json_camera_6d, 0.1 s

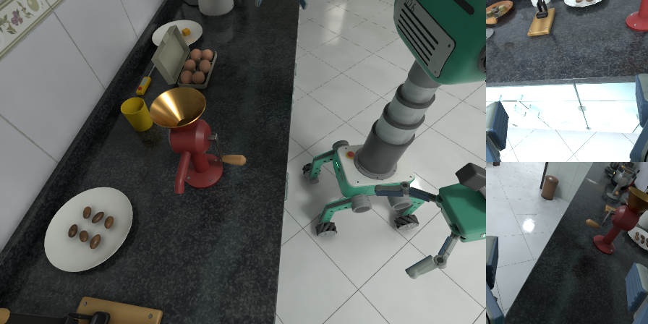R 111 -448 746, 1 96 -29, -100 -1 -8, 116. L 239 109 426, -84 35 41, -4 -81 59, 116. Camera 638, -8 -55 -83
{"right": {"position": [0.111, -0.448, 0.746], "rotation": [0.082, -0.287, -0.954, -0.997, -0.015, -0.081], "gripper": 0.116}, "left": {"position": [0.239, 0.109, 0.426], "rotation": [-0.538, -0.475, -0.696, -0.044, -0.809, 0.586], "gripper": 0.116}}

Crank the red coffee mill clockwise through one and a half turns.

{"right": {"position": [0.111, -0.447, 0.746], "rotation": [0.081, -0.287, -0.954, -0.997, -0.015, -0.081], "gripper": 0.116}, "left": {"position": [0.224, 0.101, 0.442], "rotation": [-0.561, -0.468, -0.683, -0.026, -0.815, 0.579], "gripper": 0.076}}
